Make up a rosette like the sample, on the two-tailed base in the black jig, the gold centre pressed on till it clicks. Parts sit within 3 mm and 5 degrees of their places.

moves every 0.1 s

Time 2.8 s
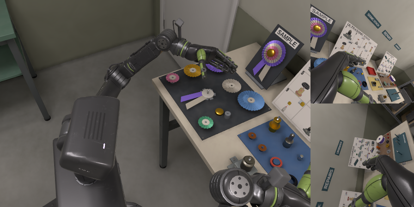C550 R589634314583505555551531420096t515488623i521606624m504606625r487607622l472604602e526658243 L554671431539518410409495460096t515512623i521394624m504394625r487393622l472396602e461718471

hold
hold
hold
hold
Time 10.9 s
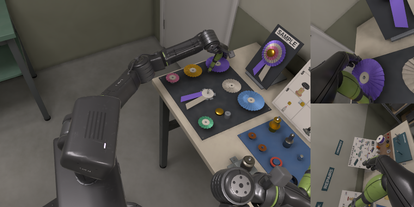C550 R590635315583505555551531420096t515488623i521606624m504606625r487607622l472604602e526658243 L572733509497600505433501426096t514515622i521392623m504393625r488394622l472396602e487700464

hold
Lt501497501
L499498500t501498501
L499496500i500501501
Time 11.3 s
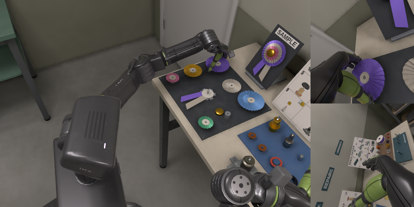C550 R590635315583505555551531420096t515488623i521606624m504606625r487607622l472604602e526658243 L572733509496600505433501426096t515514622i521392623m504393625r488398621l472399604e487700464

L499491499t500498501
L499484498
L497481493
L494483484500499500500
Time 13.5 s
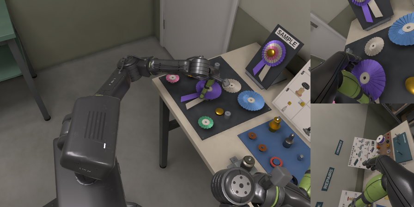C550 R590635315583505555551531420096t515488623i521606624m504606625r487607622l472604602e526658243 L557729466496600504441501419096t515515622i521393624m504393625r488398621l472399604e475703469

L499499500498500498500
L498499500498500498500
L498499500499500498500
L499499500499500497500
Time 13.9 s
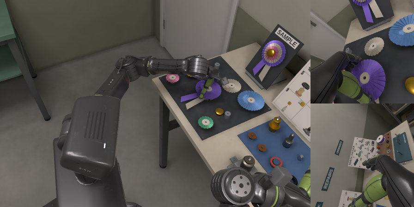C550 R590635315583505555551531420096t515488623i521606624m504606625r487607622l472604602e526658243 L557729466499600502441501419096t515515622i521393624m504393625r488398621l472399604e474704470

L500499500498500497500
L499499500498500498500
L498500500498500498500
L499502500
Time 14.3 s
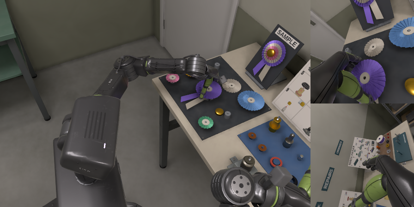C550 R590635315583505555551531420096t515488623i521606624m504606625r487607622l472604602e526658243 L557730466503600499441501419096t515515622i521393624m504393625r488398621l472399604e472704471

L499503499
L499504499
L499506499
L499508499
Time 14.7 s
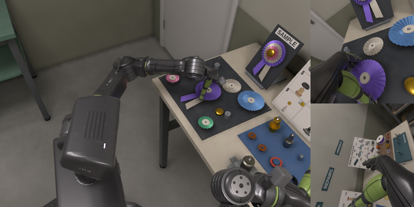C550 R590635315583505555551531420096t515488623i521606624m504606625r487607622l472604602e526658243 L557732466503600499441501419096t515515622i521393624m504393625r488398621l472399604e471705471

L500508500
L500506500
L499503500
hold
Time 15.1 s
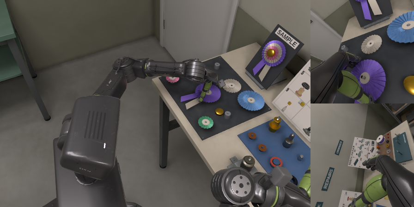C550 R590635315583505555551531420096t515488623i521606624m504606625r487607622l472604602e526658243 L557735466503600499441501419096t515515622i521393624m504393625r488398621l472399604e470706471

hold
hold
L500499499t500499500
Lt501500500
Lt500502500i500497499m500498499r500498500l500498499
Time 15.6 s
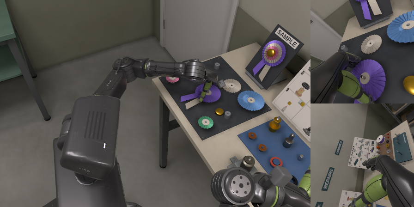C550 R590635315583505555551531420096t515488623i521606624m504606625r487607622l472604602e526658243 L557735466503600499441501419096t515515621i521393624m504393625r488398621l472399604e471706471

Lt500504499i500493497m500495498r500495500l500495497
Lt500509495i500489494m500490495r500486495l500490494
Lt500508495i500494496m500493496
Li500498498l500495496
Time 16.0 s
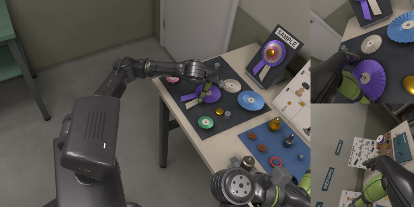C550 R590635315583505555551531420096t515488623i521606624m504606625r487607622l472604602e526658243 L557735466503600499441501419096t515524618i521386621m504385621r488386618l472390598e471706471

Lt500498500i500499498r500498498l500498498
Li500497497
Li500496497l500496497
Li500496497l500496497
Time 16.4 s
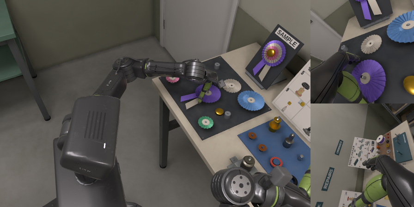C550 R590635315583505555551531420096t515488623i521606624m504606625r487607622l472604602e526658243 L557735466503600499441501419096t515521618i521388622m504384620r487384616l472390598e471706471

Li500496497
Li500497497
Li501497497
Li501496497
L499494500i501496497
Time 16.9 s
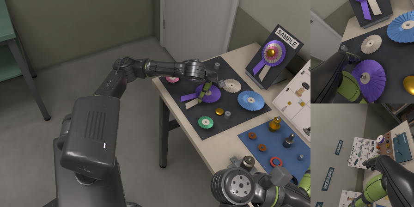C550 R590635315583505555551531420096t515488623i521606624m504606625r487607622l472604602e526658243 L557735466503600499441501419096t516521618i521389622m504384620r487384616l472387596e471706471

L498486500500500499500i500496497
L497483500498500497500i500496497
L496487501496500494500i500496497
L495492503493500491500i500496497
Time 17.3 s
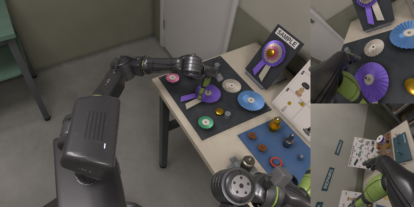C550 R590635315583505555551531420096t515488623i521606624m504606625r487607622l472604602e526658243 L556730466508600496441501419096t516521618i521389622m504384620r487384616l472387596e468705472

L494494505491500488500i500496497
L493495505490500487500i500496497
L492495504490500487500i500496497
L493495504491500487500i500496497
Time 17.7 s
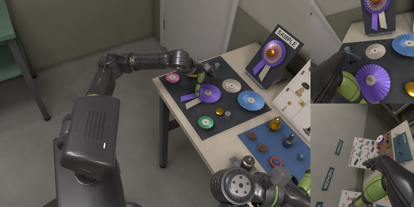C550 R590634315583505555551531420096t515488623i521606624m504606625r487607622l472604602e526658243 L554728468529594480441501419096t516521618i521388622m504384620r487384616l472387596e456705474

L494495503492500488500i500496497
L495496503493500491500i501496497
L496497502494500493500i501497497
L498497500i501497497
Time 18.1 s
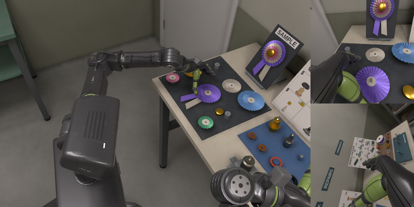C550 R589634315583505555551531420096t515488623i521606624m504606625r487607622l472604602e526658243 L553726469540587472441501419096t516521618i521388622m504384620r487384616l472387596e445702475

L499498499499500498500i500496497
Li500496497
Li500496497
Li500496497
Li500496497
Li500496497
L500500500i500496497
Li500496497
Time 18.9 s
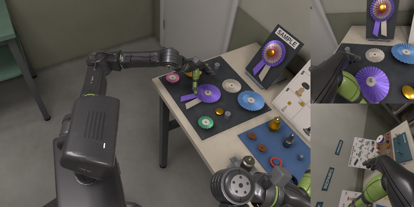C550 R589634315583505555551531420096t515488623i521606624m504606625r487607622l472604602e526658243 L553726469542586471442501419096t516521618i521389622m504384620r487384616l472387596e444702475

Li500496497
Li501496497
Li501496497
Li501494496
Lt499499501i499496498m500507501r500502501
Lt499496503i497500500m500532499r499518503l500508505
Lt500493504i495505502m501559481r500557493l503539511
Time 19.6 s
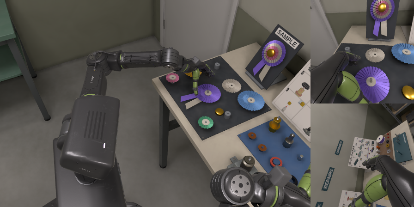C550 R589634315583505555551531420096t515488623i521606624m504606625r487607622l472604602e526658243 L553726469541586471442501419096t515520620i519388621m504406621r487396619l472392600e444702475

Lt500491504i495507502m502560461r502571462l506567492
Lt500494503i497506502m502537461r503552449l506562463
Lr502519460l503533455
Ll501506472
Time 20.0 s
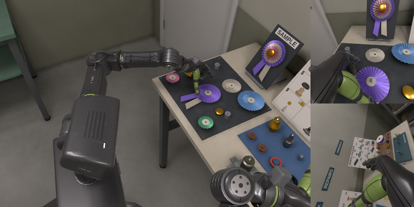C550 R589634315583505555551531420096t515488623i521606624m504606625r487607622l472604602e526658243 L553726469541586471442501419072t515512623i515394624m506456579r490460569l478462566e444702475

Lm500501494r501500495l501500492
Lr500500498l501500498
Ll501500498
hold
Ll500500498
Ll500500499
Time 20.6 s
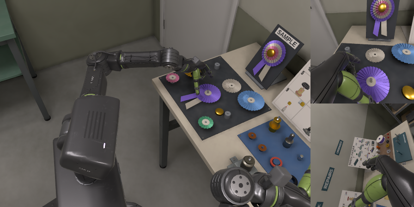C550 R589634315583505555551531420096t515488623i521606624m504606625r487607622l472604602e526658243 L553726469541586471442501419072t515512623i515394624m506456574r490460566l479461560e444702475

hold
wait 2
L506498501502501503500t501497501i500503501
L512497503504501505500
L519496503506502507500t500497501e533504498
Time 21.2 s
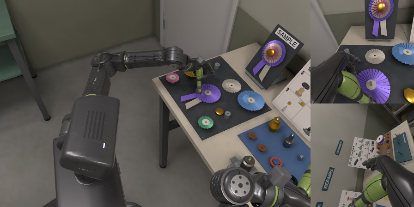C550 R589634315583505555551531420096t515488623i521606624m504606625r487607622l472604602e526658243 L556726471536589474440501420068t515510624i515397624m506456574r490460566l479461560e449704475

L524495504508503510500
L527493506510504511500
L529494506510504511500
L531494506510503511500
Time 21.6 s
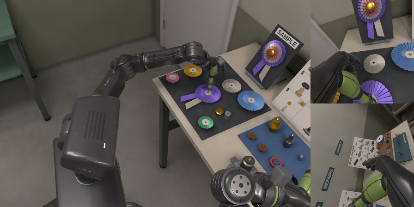C550 R590635315583505555551531420096t515488623i521606624m504606625r487607622l472604602e526658243 L566724474521596483436501423067t515509624i515397625m506456574r490460566l479461560e469704472

L532495507510503511500
L533497507509503509500
L531500507507502506500
L524502507504501503500
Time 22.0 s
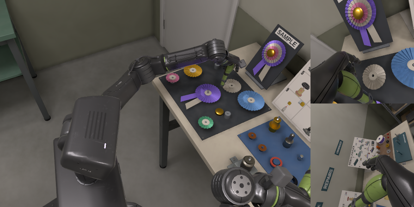C550 R590635315583505555551531420096t515488623i521606624m504606625r487607622l472604602e526658243 L581724478506600495432500426067t515509624i515397625m506456574r490460566l479461560e488701463

L516503505
L507502502
L501500501
hold
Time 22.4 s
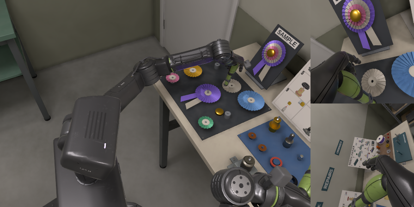C550 R590635315583505555551531420096t515488623i521606624m504606625r487607622l472604602e526658243 L584725479506600496432501426067t515509624i515397625m506456574r490460566l479461560e492700461

hold
L500506499
L501514499
L501517499
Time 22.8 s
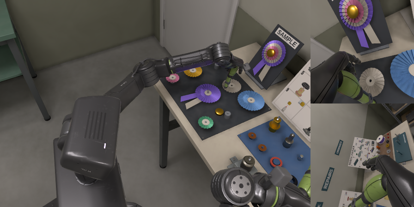C550 R590635315583505555551531420096t515488623i521606624m504606625r487607622l472604602e526658243 L585729479506600496432501426067t515509624i515397625m506456574r490460566l479461560e492702461

L500517499
L499515499
L499511499
L499508499
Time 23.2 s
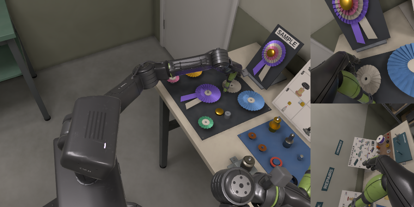C550 R590635315583505555551531420096t515488623i521606624m504606625r487607622l472604602e526658243 L585735479506600496432501426067t515509624i515397625m506456574r490460566l479461560e491705461

L499506500e499500501
L499503500
hold
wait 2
Lt500494501i500507501
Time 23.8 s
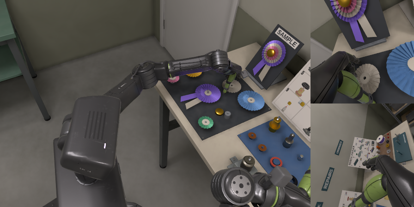C550 R590635315583505555551531420096t515488623i521606624m504606625r487607622l472604602e526658243 L585737479506600496432501426067t515509624i515398625m506456574r490460566l479461560e490706461

Lt500489501i500508501
Lt500489500
Lt500496500i500504500
L500500500t500497500i500504500
